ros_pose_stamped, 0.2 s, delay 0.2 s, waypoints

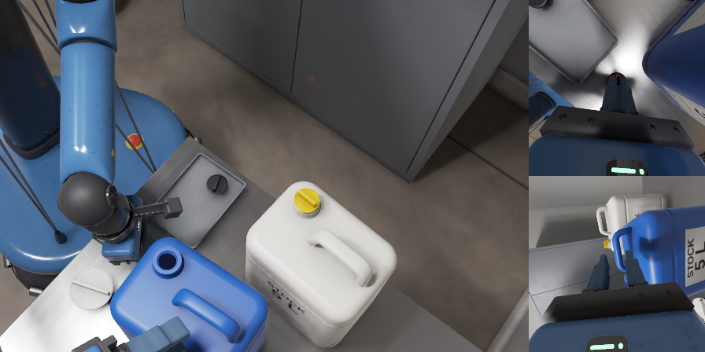R 688 -205 263, 19 93 -32, 6 -34 -94, 30. L 509 -113 29, 19 17 -97, 67 -74 0, 4. Camera 867 -272 1135, -26 32 -91, 73 68 3
right_pose: {position: {x: 0.6880, y: -0.2048, z: 0.2630}, orientation: {x: -0.813, y: 0.030, z: -0.095, w: 0.574}}
right_gripper: {position: 0.0300}
left_pose: {position: {x: 0.5085, y: -0.1128, z: 0.0292}, orientation: {x: -0.926, y: -0.355, z: -0.121, w: 0.046}}
left_gripper: {position: 0.0044}

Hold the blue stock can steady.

right_pose: {position: {x: 0.6883, y: -0.2046, z: 0.2632}, orientation: {x: -0.813, y: 0.030, z: -0.095, w: 0.574}}
left_pose: {position: {x: 0.5080, y: -0.1126, z: 0.0290}, orientation: {x: -0.926, y: -0.354, z: -0.121, w: 0.045}}
left_gripper: {position: 0.0000}
